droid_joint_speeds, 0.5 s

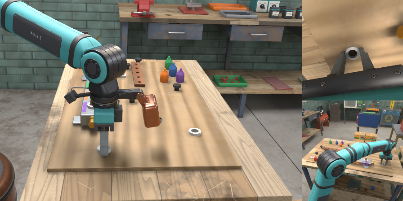R joints 35 21 81 0 78 -39, 721 -461 26, 0 0 -100, -7 100 0, 35. Camera 788 -1309 525, 5 92 -40, 100 -4 5

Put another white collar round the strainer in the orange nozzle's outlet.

[-0.05, -0.09, -0.05, 0.00, 0.14, 0.05, 0.75]
